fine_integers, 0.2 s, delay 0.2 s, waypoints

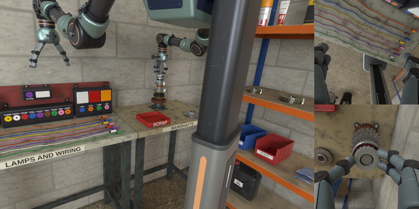R 502 -507 254, 1 0 -100, 97 -26 1, 36, tips 0 -28 145, 12 25 146, -12 25 146. L 608 186 339, 0 0 -100, 0 -100 0, 126, tips 0 75 145, 12 -74 147, -12 -74 147. Base. Camera -283 598 449, 56 -77 -30, -80 -60 6
50192,-50682,25438,24915,19058,65,3589,0,-2804,14492,1151,2495,14642,-1152,2494,14638,60760,18555,33938,-31402,-11,40,12610,0,7514,14544,1152,-7408,14653,-1151,-7408,14653,0,0,0

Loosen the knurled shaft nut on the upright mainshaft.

49933,-50668,25414,13956,28125,38,2158,0,-427,13646,1152,391,13939,-1152,388,13937,60702,18615,33956,-31416,-8,13,12610,0,7516,14543,1152,-7410,14652,-1151,-7410,14652,-10,-62,-3
